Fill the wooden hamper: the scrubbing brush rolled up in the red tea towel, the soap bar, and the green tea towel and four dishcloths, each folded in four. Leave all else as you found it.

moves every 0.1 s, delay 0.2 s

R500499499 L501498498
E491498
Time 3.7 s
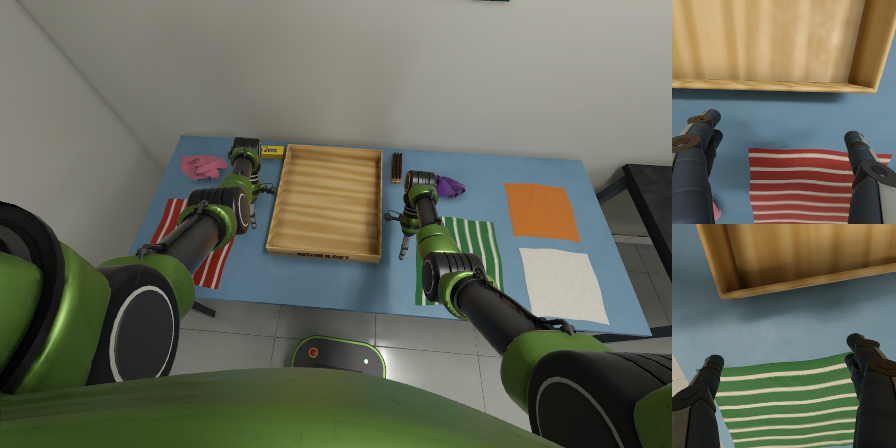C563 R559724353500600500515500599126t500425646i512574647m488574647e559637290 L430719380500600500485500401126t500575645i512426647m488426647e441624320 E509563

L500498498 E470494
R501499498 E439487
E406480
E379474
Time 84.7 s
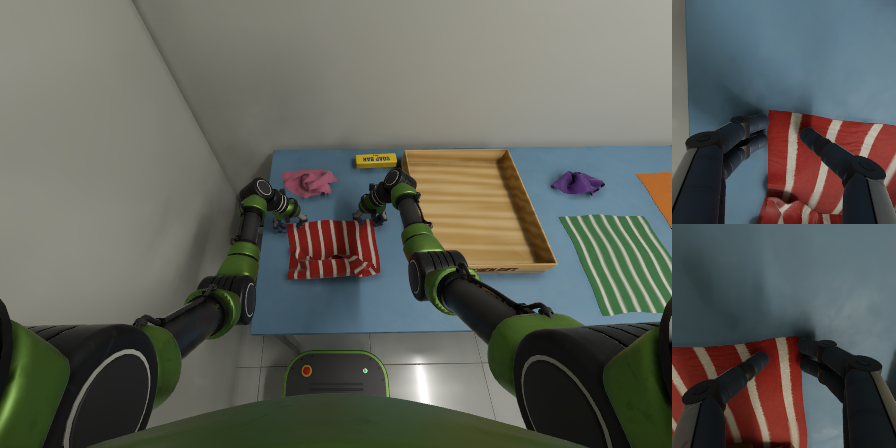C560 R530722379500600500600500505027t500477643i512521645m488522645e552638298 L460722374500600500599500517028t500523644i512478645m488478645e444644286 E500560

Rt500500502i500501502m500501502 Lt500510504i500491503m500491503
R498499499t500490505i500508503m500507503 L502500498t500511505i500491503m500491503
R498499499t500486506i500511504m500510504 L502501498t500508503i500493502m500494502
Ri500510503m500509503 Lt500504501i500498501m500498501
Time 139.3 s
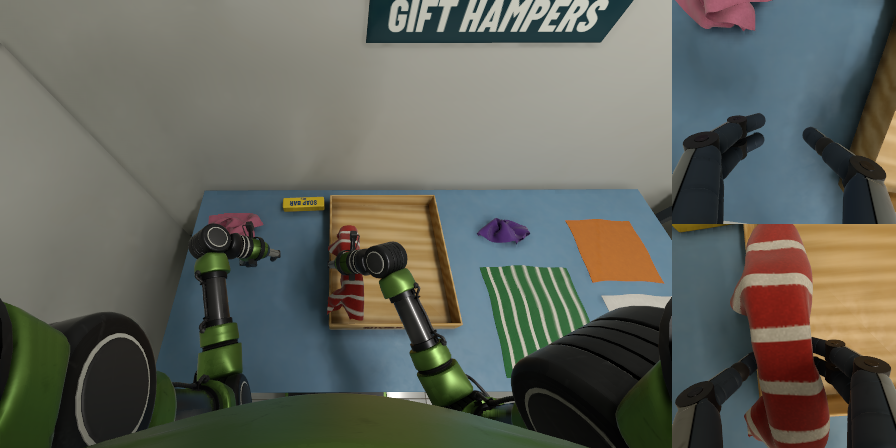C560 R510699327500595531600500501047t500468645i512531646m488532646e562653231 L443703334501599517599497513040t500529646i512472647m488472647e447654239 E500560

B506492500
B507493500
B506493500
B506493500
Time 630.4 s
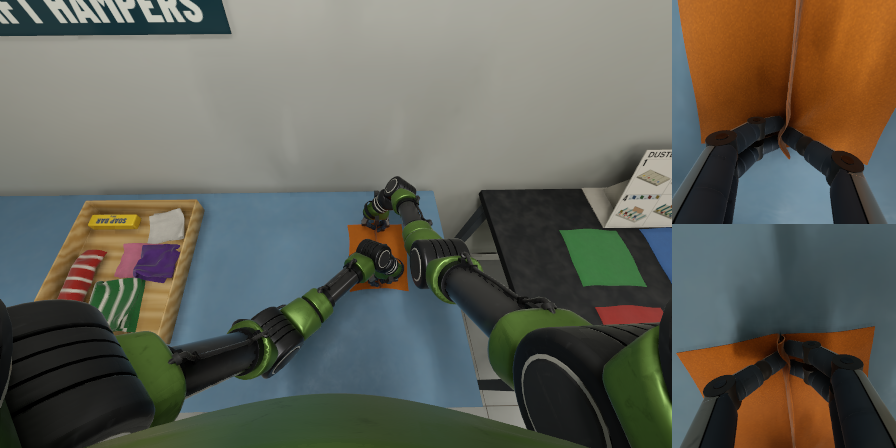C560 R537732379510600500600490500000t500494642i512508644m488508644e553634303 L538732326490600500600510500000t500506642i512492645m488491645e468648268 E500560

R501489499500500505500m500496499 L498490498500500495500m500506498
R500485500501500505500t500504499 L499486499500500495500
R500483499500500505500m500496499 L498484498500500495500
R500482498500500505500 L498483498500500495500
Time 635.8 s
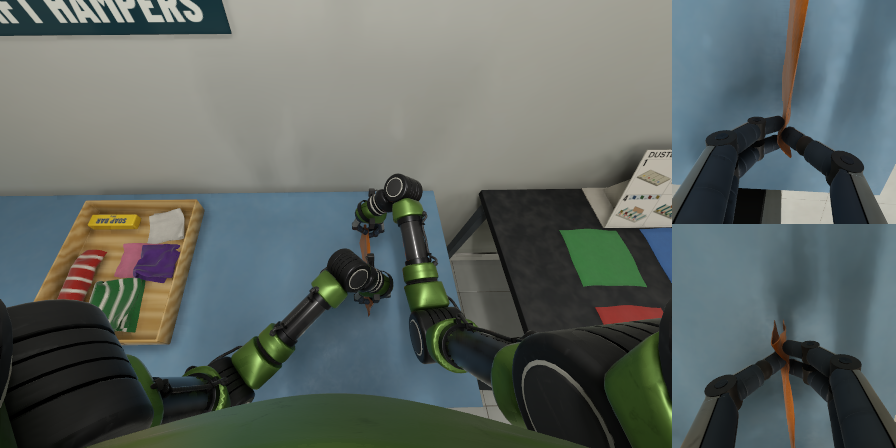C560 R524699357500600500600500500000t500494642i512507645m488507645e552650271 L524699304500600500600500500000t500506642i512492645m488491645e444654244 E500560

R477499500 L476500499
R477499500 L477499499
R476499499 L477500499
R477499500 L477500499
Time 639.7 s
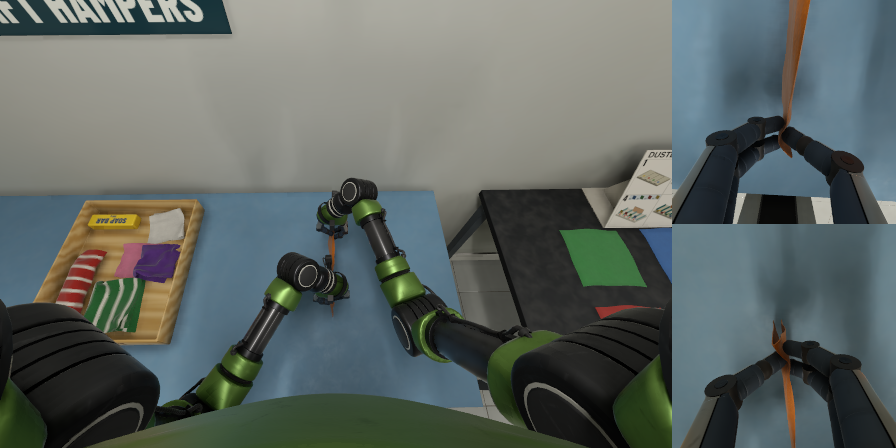C560 R498703357500600500600500500000t500494642i512507645m488507645e544648276 L497703304500600500600500500000t500506642i512492645m488491645e436652229 E500560

R512512499500500503500 L512512498500500503500
R514512499501500504500 L513512498500500504500
R514512499501500505500 L514512499500500504500
R515512500500500505500 L515513499500500504500
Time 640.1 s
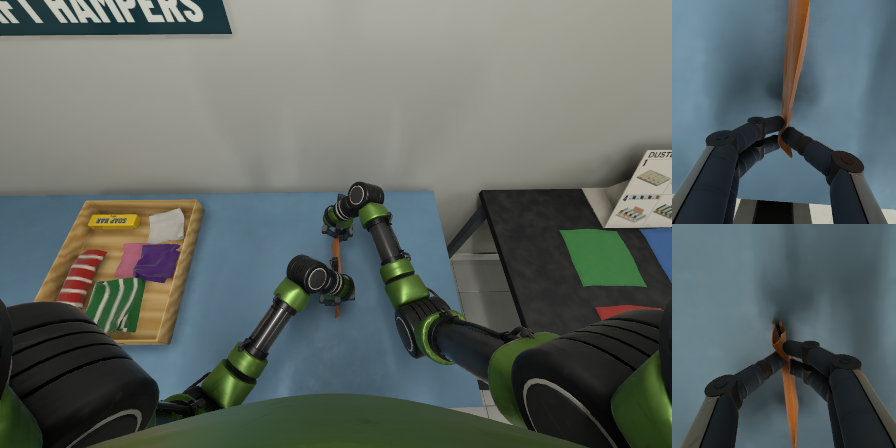C560 R502707357498600500600502500000t500494642i512507645m488507645e546649275 L501708304497600500600503500000t500506642i512492645m488491645e437653232 E500560

R515513499500500505500 L516514498500500505500
R517514499500500505500 L517514499500500505500
R517514499500500505500 L517514499500500505500
R518514500500500505500 L518513499500500505500
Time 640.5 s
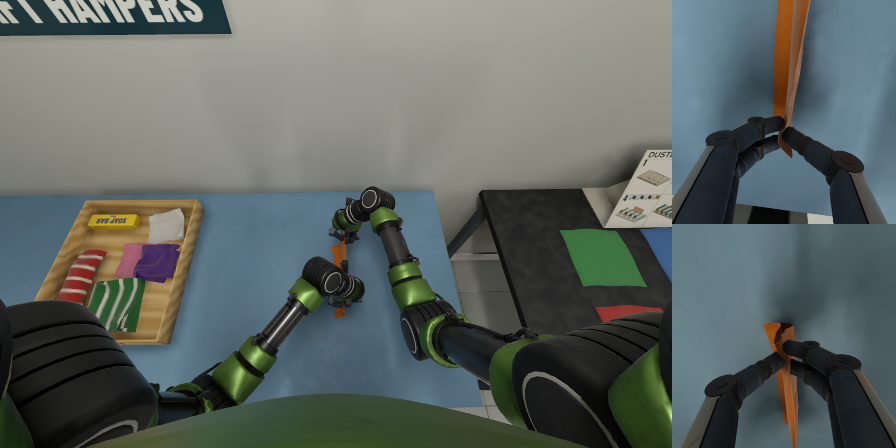C560 R507712357491600500600509500000t500494642i512507645m488507645e549649273 L507713304491600500600509500000t500506642i512492645m488491645e439654236 E500560

R519514500501500505500 L519514498501500505500
R519514499501500505500 L519514498501500505500
R519513499500500505500 L519514498500500505500
R520513499500500505500 L519513499500500505500
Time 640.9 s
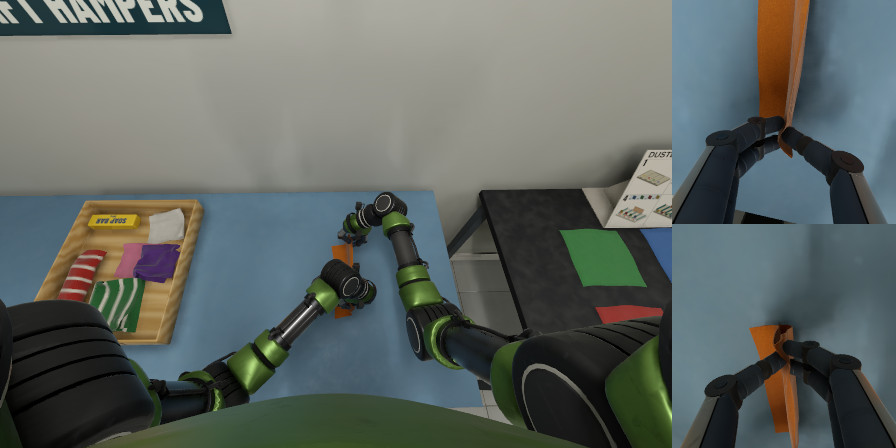C560 R514718357485599500599515500000t500494642i512507645m488507645e551650273 L513718304485599500599515500000t500506642i512492645m488491645e443654242 E500560

R520512500500500506500 L520512499500500505500
R520512500500500506500 L520512499500500505500
R519511499500500505500 L519512498500500505500
R518511499500500505500 L518510498500500505500
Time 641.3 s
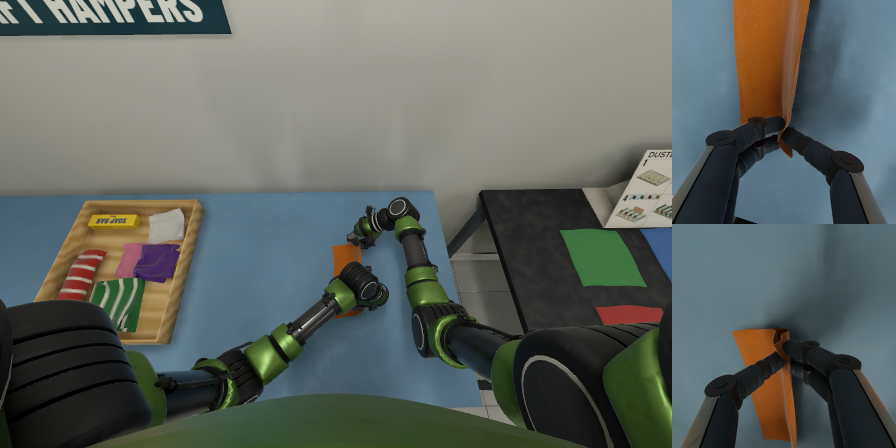C560 R521723357478597500597522500000t500494642i512507645m488507645e554650273 L520723304478597500597522500000t500506642i512492645m488491645e449654248 E500560

R517509499500500505500 L517509498500500505500
R515508499500500505500 L516508499500500505500
R514506499501501504500 L514507499500500505500
R513505500501501504500 L513506499500500504500
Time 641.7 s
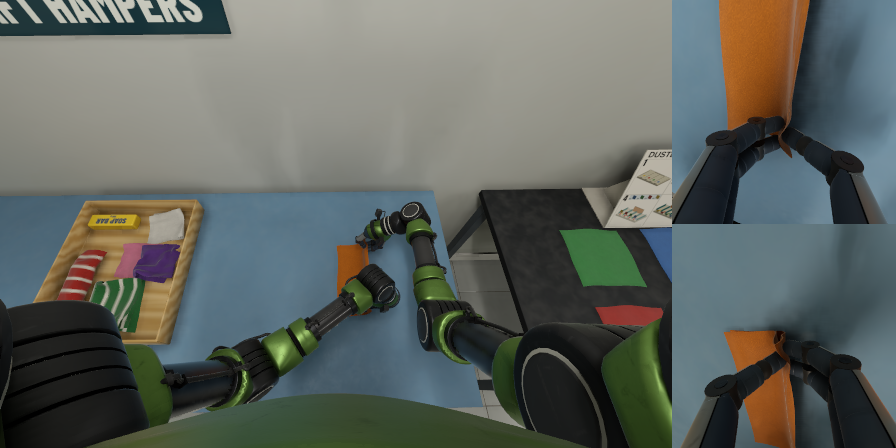C560 R527727357471596500596529500000t500494642i512507645m488507645e556649275 L526727304471596500596529500000t500506642i512492645m488491645e456653253 E500560

R512505499500500504500 L512504499501500504500
R511504500500500505500 L511503498501500504500
R509503499500500504500 L509503499500500504500
R506501499500500503500
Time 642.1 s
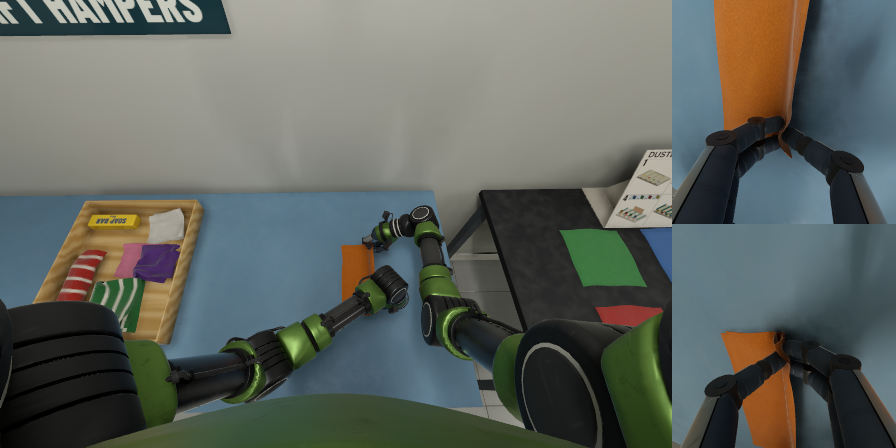C560 R532729357466594500594534500000t500494642i512507645m488507645e558648277 L531729304465594500594535500000t500506642i512492645m488491645e463651257 E500560

hold
hold
L499499498
hold
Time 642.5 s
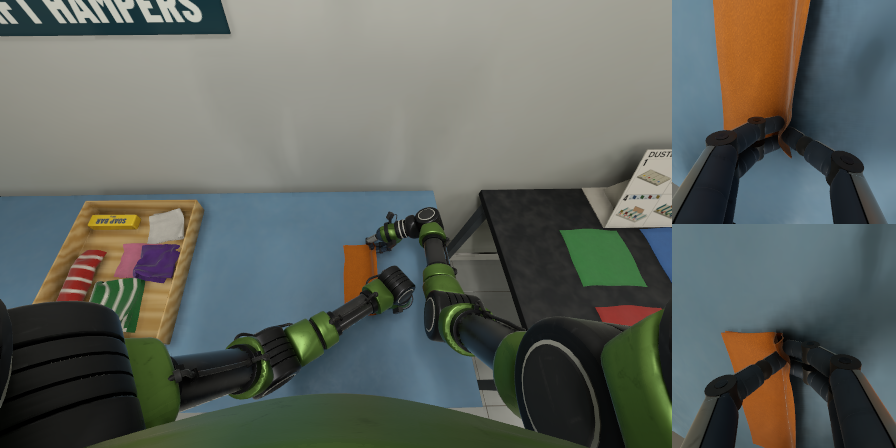C560 R534730356462593500593538500000t500494642i512507645m488507645e560648279 L533730304463593500593537500000t500506642i512492645m488491645e467650258 E500560

R499499500500500499500t500504499
R499499500500500497500t500503499i500498499m500496499 L499500499500500498500
R499499500500500495500t500502499m500497499 L499499499500500496500t500496499i500504499m500504499
R499499499500500494500t500499500i500500501m500499500 L499499499500500494500t500499500i500502500m500502500
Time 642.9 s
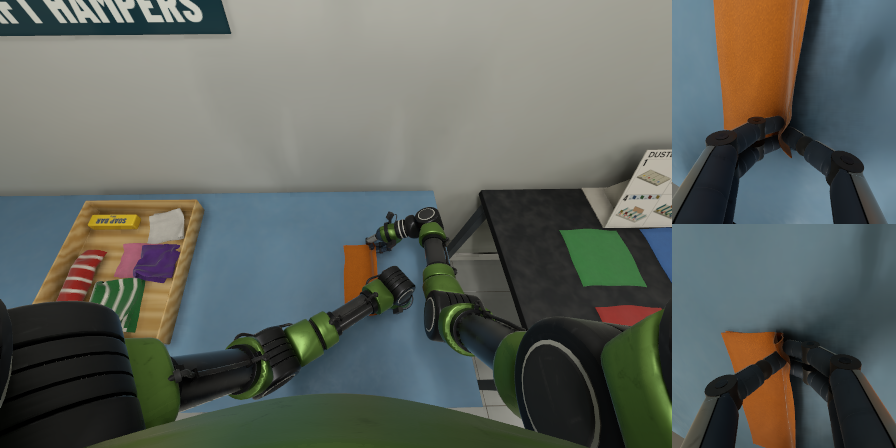C560 R534730357463593500593537499000t500494643i512507645m488507645e560648279 L533730304463593500593537500000t500506642i512492645m488491645e467650258 E500560

R498498499500500494500t500494502i500504501m500504501 L499498499500500493500t500506502i500496501m500497501
R498498499500500494500t500489503i500508502m500508502 L498499499500500493500t500511502i500492501m500493501
R499498499500500493500 L499498499501500493500t500510502i500493501
R500498499500500493500t500491501i500508501m500509501 L500498500501500494500t500509502i500492501m500492501
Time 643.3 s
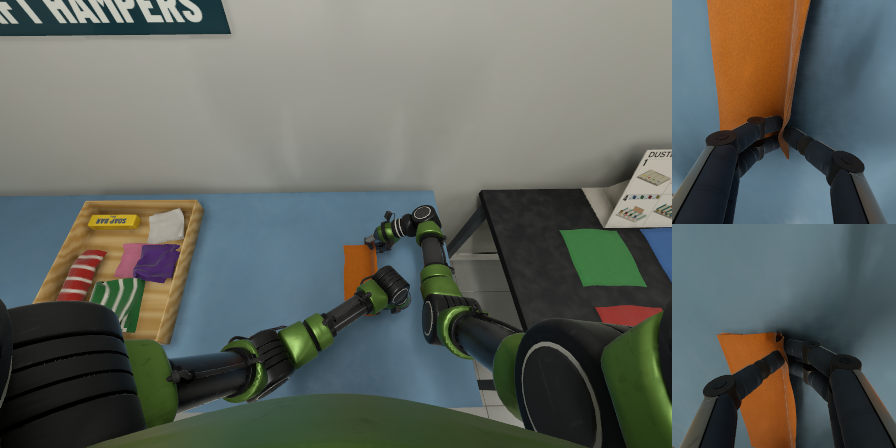C560 R534729357469595500595531500002t500491644i512509646m488509646e559648277 L533730303469595500595531500002t500509644i512490646m488490646e464651257 E500560

R500497499500500493500t500496500i500504500m500504500 L500497499500500494500t500505501
R500497499500500494500t500494500i500507500m500507500 L500497500500500494500t500506500i500494500m500494500
R500497499500500494500t500497500i500504500m500504500 L500497499500500493500t500503500i500497500
R500497499500500494500t500494500i500507500m500506500 L500497499500500493500t500506500i500494500m500494500
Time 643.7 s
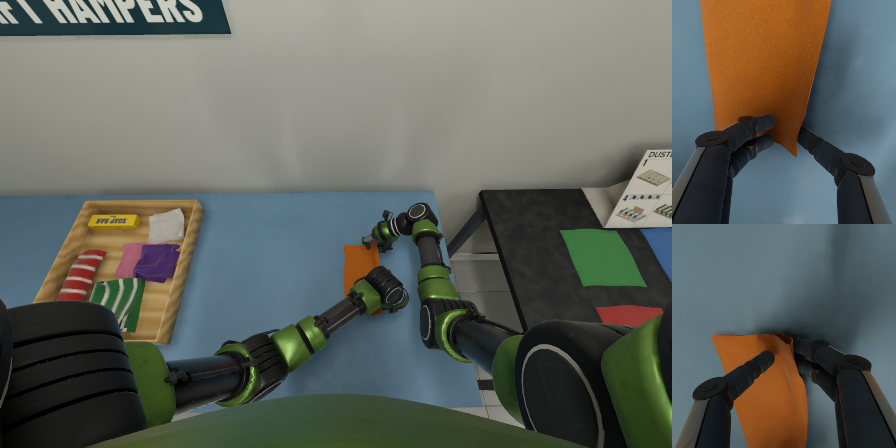C560 R534729357478597500597522499020t500481645i512517647m488518647e558649276 L534729304477597500597523500021t500520646i512481647m488482647e460652255 E500560

R500496499500500493500t500496500i500504500 L500496499500500493500t500504500i500496500m500496500
R500492499500500493500t500496500i500504500m500504500 L500493499500500493500t500504500i500496500m500496500
R500488499500500493500t500497500i500503500m500503500 L500489499500500493500i500497500
R500483499500500493500 L502483499500500493500m500498500
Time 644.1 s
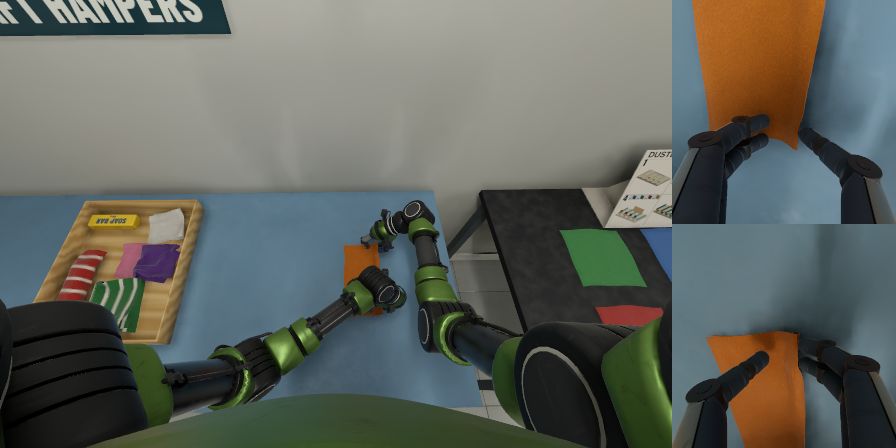C560 R535728357486599500599514499032t500475645i512524647m488524647e557649274 L534728304486599500599514500032t500525646i512476647m488476647e457653253 E500560

R501479499500500493500t500498500i500502500m500502500 L502479499500500493500t500502500i500498500m500498500
R502477499500500492500 L502478499500500493500
R503477498500500493500 L501478500500501493500t500502500i500498500m500498500
R505480497501500495500 L499481500500505497500
